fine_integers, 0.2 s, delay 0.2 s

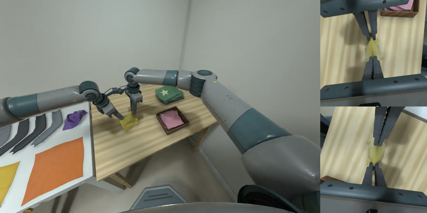R 617 117 109, -10 16 -98, 84 54 1, 8. L 572 191 118, 16 -24 -96, -84 -55 0, 3. Base. Camera 136 -7 657, 68 -8 -73, -11 -99 0
61725,11727,10893,-14179,-26106,-1455,805,57214,19109,11822,26223,-14170,3894,286,0,0,0

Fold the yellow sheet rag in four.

61647,9095,14777,-14300,-26046,-1454,573,57136,16538,15461,26301,-14368,3570,330,-15,11,-2
